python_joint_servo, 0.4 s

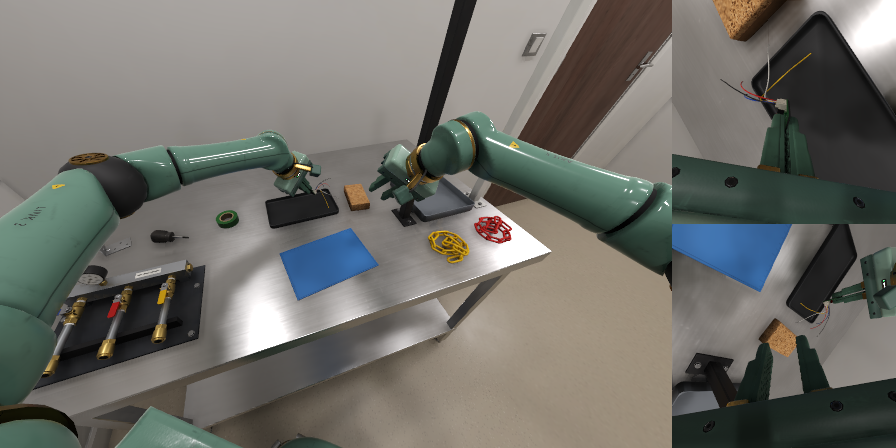R joints 98 18 -83 83 -118 66 -130, 625 44 970, 35 54 -77, -6 83 55, 26. L joints 95 40 -94 70 93 -58 123, 717 273 867, 52 -14 -85, -80 26 -53, 2. Torso joints 245. Camera 185 23 1282, 68 20 -70, 28 -96 0
right.servo_j([1.708, 0.320, -1.444, 1.441, -2.055, 1.145, -2.265])
right.gripper.move(0.026)
left.servo_j([1.664, 0.699, -1.643, 1.224, 1.617, -1.010, 2.152])
left.gripper.move(0.002)
torso.move(0.245)

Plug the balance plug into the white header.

left.servo_j([1.620, 0.739, -1.644, 1.249, 1.581, -0.961, 2.133])
left.gripper.move(0.000)
